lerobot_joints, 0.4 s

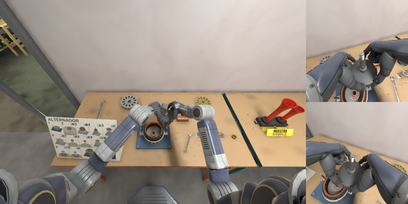R joints 26 14 -32 98 29 -69 14, 510 -89 222, -3 48 -88, 100 5 0, 55, tips 13 -1 125, 13 93 125, 6 45 62, -10 43 56, -22 42 51. L joints 14 24 -53 92 9 -61 56, 510 -51 221, 2 -48 -88, -100 -4 0, 56, tips 14 2 125, 13 -91 126, 6 -45 62, -10 -43 56, -22 -42 51. Torso joints 804. Base. Head 0 50. Camera 113 -1 811, 64 0 -77, 0 -100 0
{"right_j1.pos": 26.0, "right_j2.pos": 13.7, "right_j3.pos": -31.5, "right_j4.pos": 97.9, "right_j5.pos": 28.6, "right_j6.pos": -68.9, "right_j7.pos": 14.0, "right_grip.pos": 58, "right_thumb_x.pos": 13.2, "right_thumb_y.pos": -1.0, "right_thumb_z.pos": 124.7, "right_index_x.pos": 12.7, "right_index_y.pos": 93.1, "right_index_z.pos": 125.4, "right_middle_x.pos": 6.2, "right_middle_y.pos": 45.2, "right_middle_z.pos": 62.3, "right_ring_x.pos": -9.7, "right_ring_y.pos": 43.1, "right_ring_z.pos": 55.8, "right_little_x.pos": -22.2, "right_little_y.pos": 42.0, "right_little_z.pos": 51.1, "left_j1.pos": 14.2, "left_j2.pos": 23.7, "left_j3.pos": -53.3, "left_j4.pos": 92.3, "left_j5.pos": 9.4, "left_j6.pos": -61.3, "left_j7.pos": 55.6, "left_grip.pos": 58, "left_thumb_x.pos": 13.5, "left_thumb_y.pos": 2.5, "left_thumb_z.pos": 124.7, "left_index_x.pos": 13.3, "left_index_y.pos": -91.1, "left_index_z.pos": 125.5, "left_middle_x.pos": 6.0, "left_middle_y.pos": -45.0, "left_middle_z.pos": 62.4, "left_ring_x.pos": -10.4, "left_ring_y.pos": -42.8, "left_ring_z.pos": 56.0, "left_little_x.pos": -22.0, "left_little_y.pos": -41.5, "left_little_z.pos": 50.6, "t1.pos": 804.4, "forward.pos": 0.0, "left.pos": 0.0, "turn_left.pos": 0.0, "pan.pos": 0.1, "tilt.pos": 49.9}

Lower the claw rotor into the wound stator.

{"right_j1.pos": 19.6, "right_j2.pos": 10.1, "right_j3.pos": -35.0, "right_j4.pos": 99.8, "right_j5.pos": 22.1, "right_j6.pos": -64.7, "right_j7.pos": 21.6, "right_grip.pos": 42, "right_thumb_x.pos": 19.9, "right_thumb_y.pos": 36.0, "right_thumb_z.pos": 122.6, "right_index_x.pos": 16.9, "right_index_y.pos": 56.2, "right_index_z.pos": 122.5, "right_middle_x.pos": 6.2, "right_middle_y.pos": 45.3, "right_middle_z.pos": 62.2, "right_ring_x.pos": -9.8, "right_ring_y.pos": 43.3, "right_ring_z.pos": 55.6, "right_little_x.pos": -21.9, "right_little_y.pos": 42.1, "right_little_z.pos": 51.2, "left_j1.pos": 26.9, "left_j2.pos": 11.2, "left_j3.pos": -52.6, "left_j4.pos": 100.9, "left_j5.pos": 10.0, "left_j6.pos": -61.7, "left_j7.pos": 41.5, "left_grip.pos": 42, "left_thumb_x.pos": 20.3, "left_thumb_y.pos": -34.5, "left_thumb_z.pos": 123.7, "left_index_x.pos": 18.0, "left_index_y.pos": -55.4, "left_index_z.pos": 121.6, "left_middle_x.pos": 6.0, "left_middle_y.pos": -45.0, "left_middle_z.pos": 62.4, "left_ring_x.pos": -10.7, "left_ring_y.pos": -42.3, "left_ring_z.pos": 55.8, "left_little_x.pos": -21.3, "left_little_y.pos": -40.7, "left_little_z.pos": 51.3, "t1.pos": 804.7, "forward.pos": 0.0, "left.pos": 0.0, "turn_left.pos": 0.0, "pan.pos": 0.1, "tilt.pos": 49.9}
